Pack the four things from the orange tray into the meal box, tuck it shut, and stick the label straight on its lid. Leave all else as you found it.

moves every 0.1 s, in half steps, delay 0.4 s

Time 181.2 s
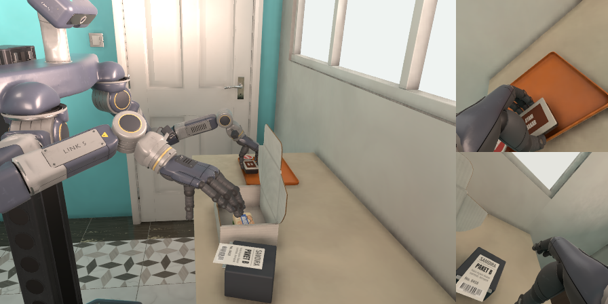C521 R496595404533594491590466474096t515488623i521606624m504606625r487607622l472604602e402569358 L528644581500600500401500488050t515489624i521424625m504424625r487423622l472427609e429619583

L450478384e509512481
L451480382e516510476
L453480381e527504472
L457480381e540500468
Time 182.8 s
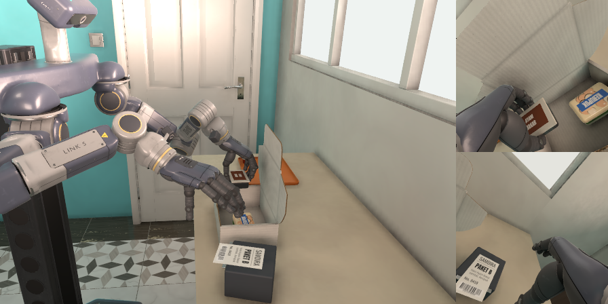C521 R496595403533594491590466474096t515488623i521606624m504606625r487607622l472604602e402569358 L513620493500600501401500487050t515490624i521424625m504424625r487424622l472428609e462609553

L499558504e476520510
L499540504e483514505
L497520504
hold
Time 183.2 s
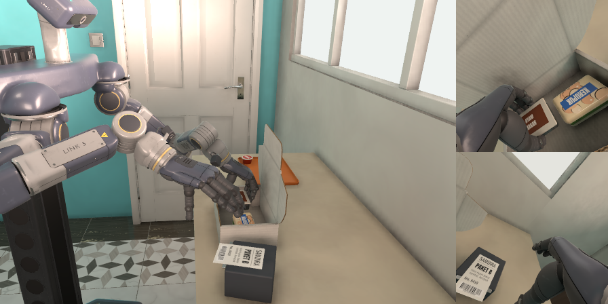C521 R496595404533594491590466474096t515488623i521606624m504606625r487607622l472604602e402569358 L513636489500600500401500488050t515490624i521425625m504425625r488424622l472428609e456617552

hold
hold
Lr500501500
hold
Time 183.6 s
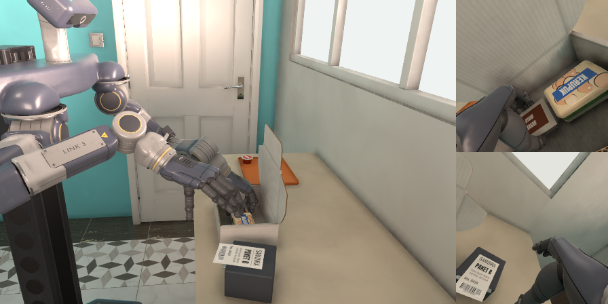C521 R496595403533594491590466474096t515488623i521606624m504606625r487607622l472604602e402569358 L513646490500600500401500488050t515490624i521425625m504425625r488424622l472428609e452620553

L499498504
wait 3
Lt500495500i500503500m500502500r500501500
Lt500501500i500501500m500501500r500500501
Lt500501500i500499500m500498500r500498500l500498500
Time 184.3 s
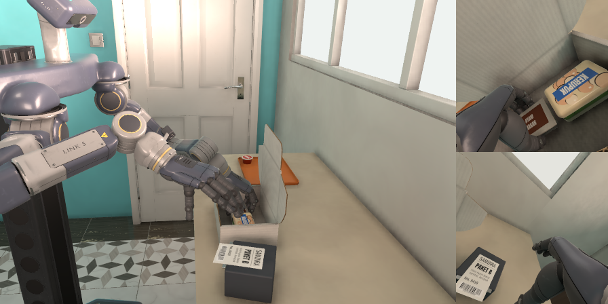C521 R496595403533594491590466474096t515488623i521606624m504606625r487607622l472604602e402569358 L514646490500600500401500488050t515490624i521424625m504425625r488424622l472428609e452620553

Lt500502500i500497500m500497500r500497500l500497500
Lt500503500i500496500m500496500r500496499l500495500
Lt500507500i500490500m500489500r500490500l500488500
Lt500506500i500490500m500489500r500490500l500483499
Lt500501500l500487499
Lt500498500
